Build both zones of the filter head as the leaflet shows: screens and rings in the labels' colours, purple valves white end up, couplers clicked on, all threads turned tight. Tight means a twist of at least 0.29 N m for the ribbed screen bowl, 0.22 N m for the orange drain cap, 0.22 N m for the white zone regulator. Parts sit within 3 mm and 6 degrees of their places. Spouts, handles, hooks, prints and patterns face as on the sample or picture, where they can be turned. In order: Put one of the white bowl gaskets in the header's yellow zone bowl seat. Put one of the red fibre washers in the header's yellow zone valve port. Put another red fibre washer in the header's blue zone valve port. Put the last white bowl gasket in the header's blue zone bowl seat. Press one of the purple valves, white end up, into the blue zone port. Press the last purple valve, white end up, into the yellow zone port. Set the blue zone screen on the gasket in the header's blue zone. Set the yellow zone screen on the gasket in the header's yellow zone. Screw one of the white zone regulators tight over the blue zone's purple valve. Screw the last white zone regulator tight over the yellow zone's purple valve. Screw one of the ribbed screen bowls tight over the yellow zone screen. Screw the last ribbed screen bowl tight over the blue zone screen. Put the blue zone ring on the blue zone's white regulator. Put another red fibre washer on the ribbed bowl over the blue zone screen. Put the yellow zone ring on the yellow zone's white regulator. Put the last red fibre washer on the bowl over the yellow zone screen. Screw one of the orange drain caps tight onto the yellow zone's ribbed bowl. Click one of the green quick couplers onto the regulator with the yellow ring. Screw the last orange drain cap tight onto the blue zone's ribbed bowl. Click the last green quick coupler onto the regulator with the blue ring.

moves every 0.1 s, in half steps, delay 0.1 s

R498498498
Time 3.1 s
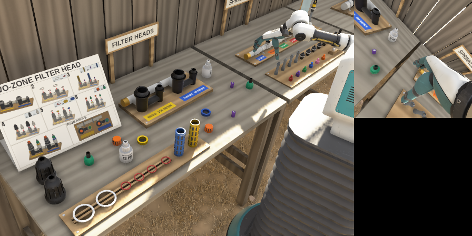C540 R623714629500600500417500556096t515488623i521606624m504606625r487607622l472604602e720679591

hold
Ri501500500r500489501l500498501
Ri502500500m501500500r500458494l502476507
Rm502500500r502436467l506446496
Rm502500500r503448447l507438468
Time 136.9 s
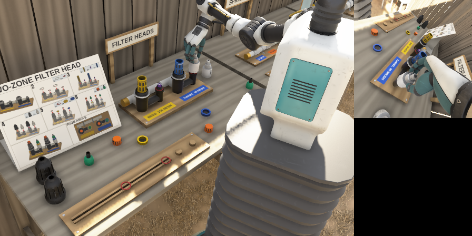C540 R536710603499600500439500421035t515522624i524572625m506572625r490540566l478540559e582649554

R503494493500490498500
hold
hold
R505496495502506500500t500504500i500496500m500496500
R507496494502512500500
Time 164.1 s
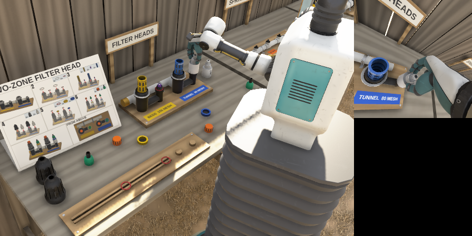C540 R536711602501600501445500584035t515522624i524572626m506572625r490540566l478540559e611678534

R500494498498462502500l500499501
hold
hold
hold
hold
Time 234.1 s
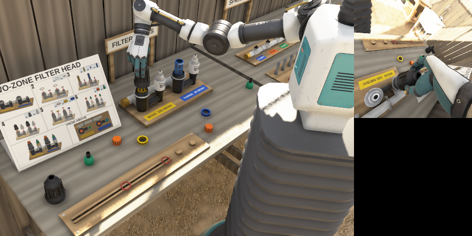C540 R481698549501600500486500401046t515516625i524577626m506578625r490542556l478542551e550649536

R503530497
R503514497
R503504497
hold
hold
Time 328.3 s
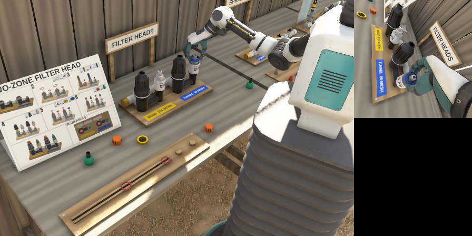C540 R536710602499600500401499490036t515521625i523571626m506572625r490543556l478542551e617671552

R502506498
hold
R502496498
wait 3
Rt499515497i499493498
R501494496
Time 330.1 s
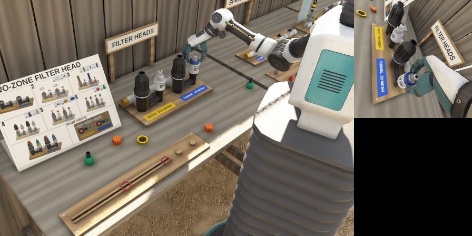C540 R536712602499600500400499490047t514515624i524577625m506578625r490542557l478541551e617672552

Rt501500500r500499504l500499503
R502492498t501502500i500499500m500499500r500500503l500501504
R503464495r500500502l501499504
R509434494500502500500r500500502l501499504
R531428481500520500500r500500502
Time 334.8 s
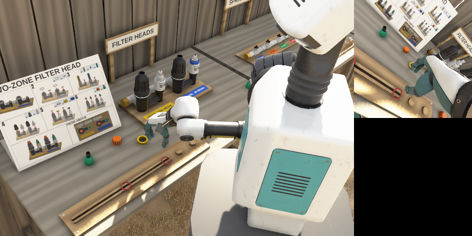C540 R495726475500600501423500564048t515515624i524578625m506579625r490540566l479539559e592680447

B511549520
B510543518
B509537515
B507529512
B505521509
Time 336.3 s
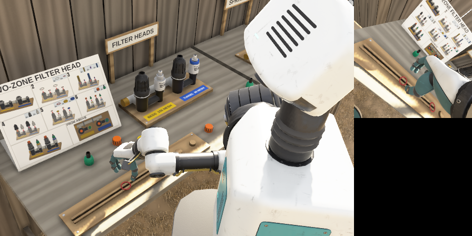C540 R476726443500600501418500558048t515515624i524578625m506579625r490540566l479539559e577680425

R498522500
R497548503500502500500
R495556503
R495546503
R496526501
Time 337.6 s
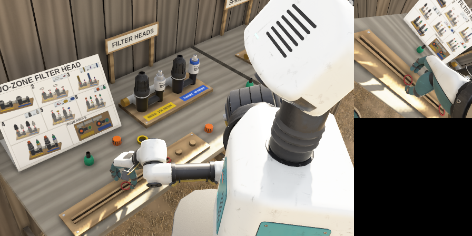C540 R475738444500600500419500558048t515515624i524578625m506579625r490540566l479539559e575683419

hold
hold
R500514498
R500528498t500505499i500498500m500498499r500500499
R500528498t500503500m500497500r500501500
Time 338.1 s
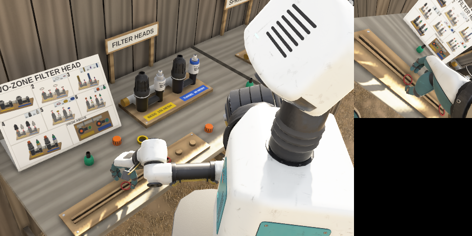C540 R476739445500600500419500558048t515515624i524578625m506579625r490540566l479539559e575684419

R500520498t500505500i500498500r500500499
R498510498t500499500i500501500m500501500r500500501
Rt500499500i500499500m501500500
hold
Rm500499500
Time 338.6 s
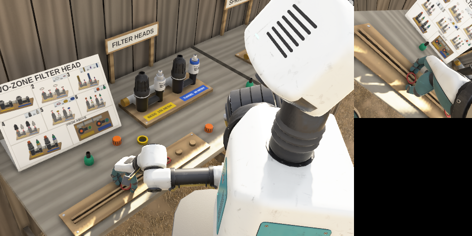C540 R476744445500600500419500558044t515518624i524576625m506577625r490540566l479539559e574685416

Rt501504500m500499500r500500499
R500496498t501508499i500497500m500496499r500500497l500501498
R500494498l501500497
Rm500497500r500500497l501500497
Rt500502500i500498500r500500497l501500498
Rt499500501i500496500m500497501r500500503l500500503
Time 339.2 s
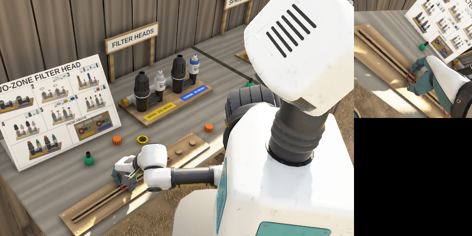C540 R476743445500600500419500558033t516525623i524573625m507573625r490540563l479539556e574685417

Rt499496501m500496500
Rt500499500i500501500m499500500
Rt500502500i500502500m500501500r500500499l500500499
Ri500501500m500501500
Ri500499500m500499500r500500497
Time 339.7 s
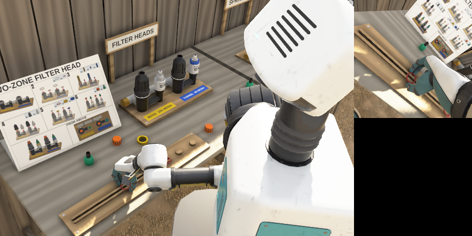C540 R476743445500600500419500558033t515524624i524572625m506572625r490540565l479539558e574685417

R498492498500502500500r500501498l500501498
R498462498500510500500i500498500
R500428498500520500500t500502500
R500418498500522500500
R500426498500520498500m500499500
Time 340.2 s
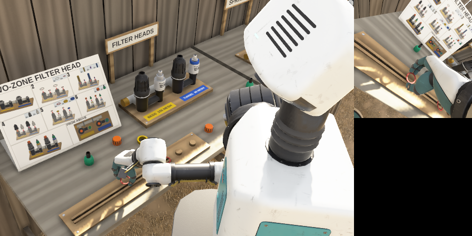C540 R476733445499600500425499566032t515524624i524571625m506571625r490541563l478540556e575684418

R498454498500512498500t500503500m500498500
R498482498
Ri500498500
R498498498500500500500t500503499
B500499499
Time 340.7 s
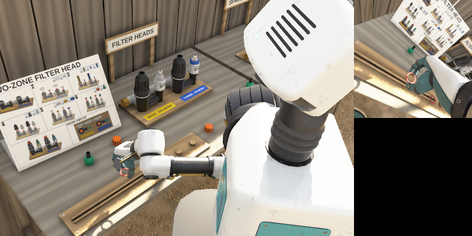C540 R476726445500600500430500571031t515525625i524571625m506571626r490541563l478540556e573683421

B504495491
B511486476
B519476458
B525467445
B529462436
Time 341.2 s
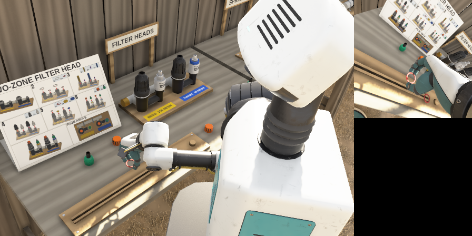C540 R482725461500600500438500579031t515525624i524570626m506571626r490541563l478540556e576683428

B529460433
B528461434
B525465441
B521473453
B514483469
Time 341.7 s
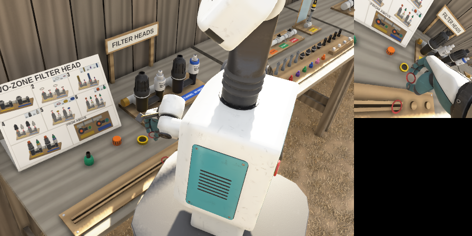C540 R498726494500600499456501590031t515525624i524570626m506571626r490541563l478540556e582683439

B506492486
hold
hold
hold
hold
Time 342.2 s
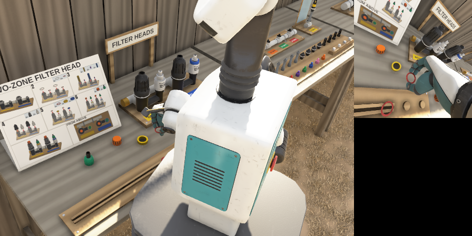C540 R501725497500600500460500592031t515525624i524570626m506571626r490541563l478540556e584684441

hold
hold
hold
hold
R489476523500502500500
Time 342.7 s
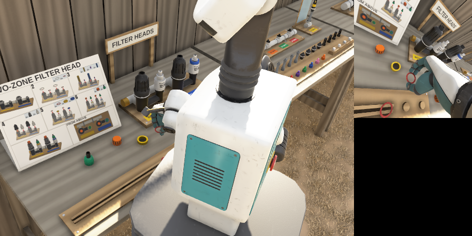C540 R501726498500600500460500591031t515525624i524570626m506571626r490541563l478540556e584683441

R479454554500504500500
R472442576500504500500
R472438584500504500500
R480436591502506500500
R490438592502506500500
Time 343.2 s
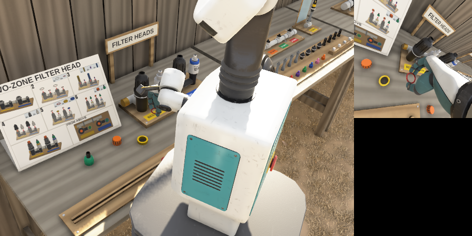C540 R496714515500600500463500593031t515525624i524570626m506571626r490541563l478540556e581677459

R507448593500506500500
R522456596500506500500
R530462598502506500500
R537466598502504500500
R537468598500504500500
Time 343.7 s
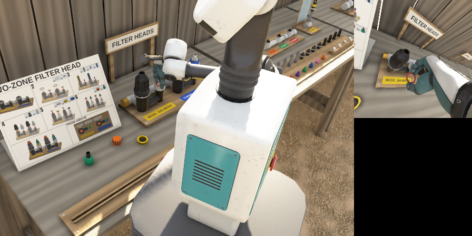C540 R501702542500600500468500595031t515525624i524570626m506571626r490541563l478540556e582655481

R537468598500506500500
R539466598502506500500
R538468596502506500500
R539468598502506500500
R538474594502506500500
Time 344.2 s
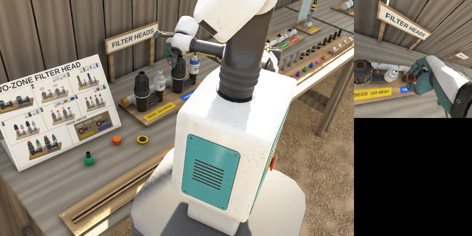C540 R511694569500600500473500596031t515525624i524570626m506571626r490541563l478540556e579643489

R529496573502504500500
R519516549
R509516523
R501504504502502500500
hold
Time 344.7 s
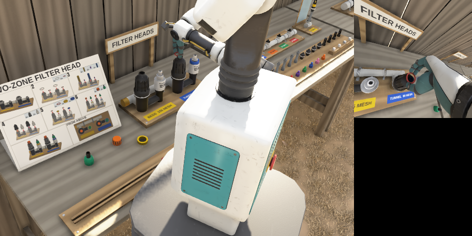C540 R517695585500600500475500597031t515525624i524570626m506571626r490541563l478540556e565650490

R501496494500500500500
hold
hold
R499498496
hold
R499496494
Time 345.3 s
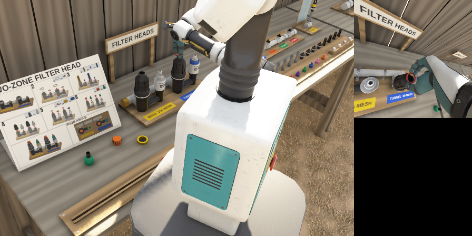C540 R517695585500600500475500597031t515525624i524570626m506571626r490541563l478540556e565650490

R500496492
hold
hold
hold
R506498499
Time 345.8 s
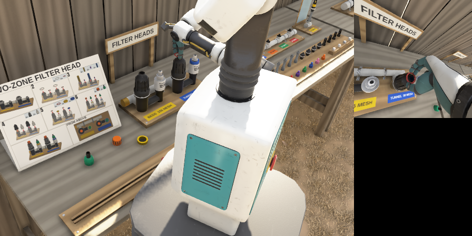C540 R517695584500600500475500597031t515525624i524570626m506571626r490541563l478540556e565650490

R509500502
R509502502
R504502501
R502502500
R502502498
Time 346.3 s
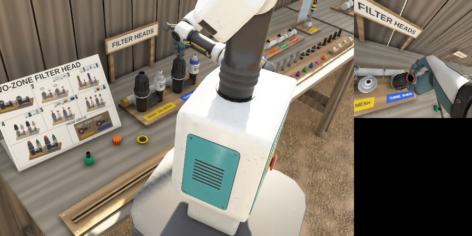C540 R518696585500600500475500597031t515525624i524570626m506571626r490541563l478540556e565650490

R502502498
R502502500
R502500498
R501502496
R501504496
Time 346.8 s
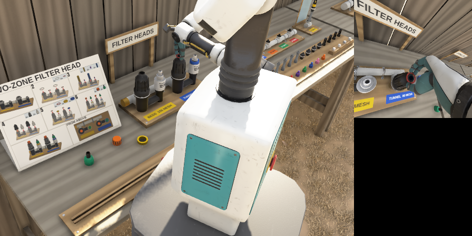C540 R519698586500600500475500597031t515525624i524570626m506571626r490541563l478540556e564650490

R499506496
R500502498
hold
hold
Rt500502500
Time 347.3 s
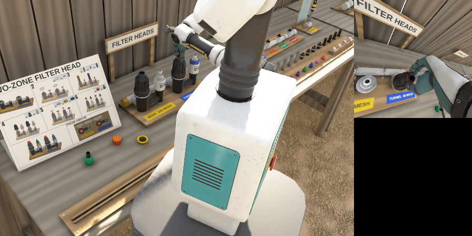C540 R519699586500600500475500597030t515525624i524570626m506570625r490541563l478540556e563651490

R501494496t500501500i500499500
Rt500499500i500501500m500501500
Rt500497500i500504500m500504500
Rt500495500i500505500m500506500
hold
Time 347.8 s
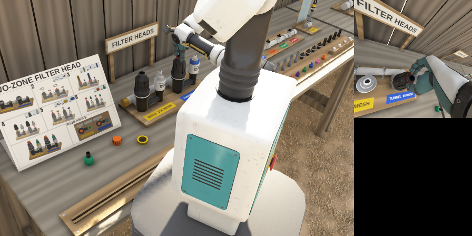C540 R519699586500600500475500597037t515522624i524574626m506573625r490541563l478540556e564651490

Rt500497500m500502500r500500502l500500501
Rt500498500l500500502
Rl500499502
Rr500500502l500500501
R502494498l500500501
Rl501500501
hold
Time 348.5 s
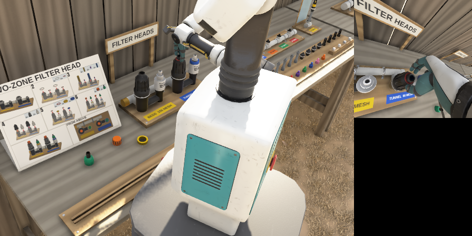C540 R519699586500600500475500597042t515519624i524576626m506575625r490541566l478540559e564651490

hold
R492466483t500492500i500508500m500508500
R482442467500498500500
R464448441
R448472413500496500500
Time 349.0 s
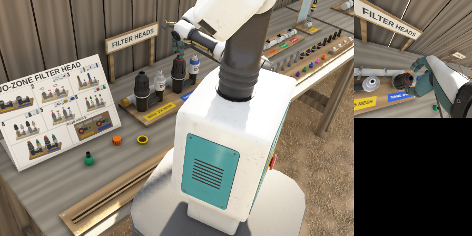C540 R516692582500600500475500597055t515512624i524582626m506582625r490541566l479539559e568648491

R441490403500496500500
R439496403500496500500
R437498404498496500500
R437498404498496500500
R437496404
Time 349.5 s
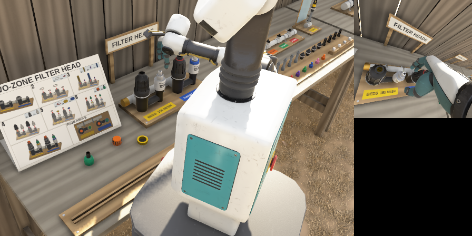C540 R500690556500600501471500596058t515511624i524583626m506583625r490541566l479539559e576648488

R437498404500496500500
R441506405
R445518404498496500500
R460542413498496500500
R476566423500496498500
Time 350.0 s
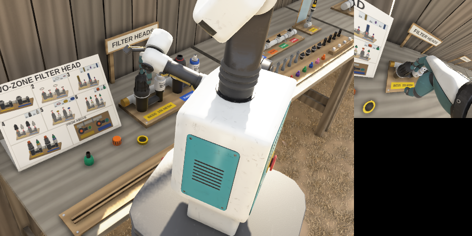C540 R485693531499600500469499595058t515511624i524583626m506583625r490541566l479539559e563670476

R493586432500496498500
R501592442500496500500
R506596447500496500500
R507596449500496500500
R506598447
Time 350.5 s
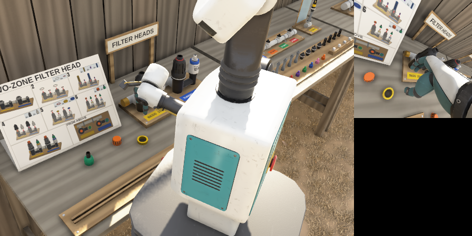C540 R484717515500600500465500594058t515511624i524583626m506583625r490541566l479539559e560685454

R505596450500498500500
R504584454500496500500
R504564464
R501536479
hold
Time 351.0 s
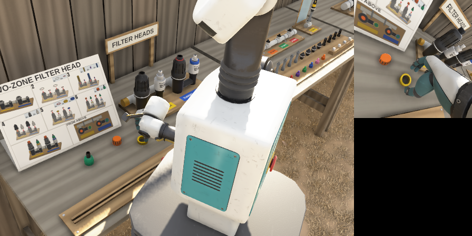C540 R486739504500600500463500593058t515511624i524583626m506583625r490541566l479539559e562692435

hold
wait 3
R498498500
R498498502
hold
hold
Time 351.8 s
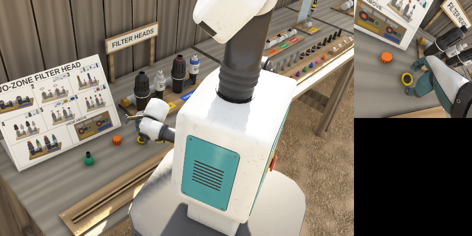C540 R486739504500600500463500593058t515511624i524583626m506583625r490541566l479539559e561692436

hold
R497512497t500505500i499499500m500499500
R495526495m500498500r500500498l500500499
R495526497t500503500m500499500r500499500l500499500
R498516498500500502500t500499500i500498500m500498500
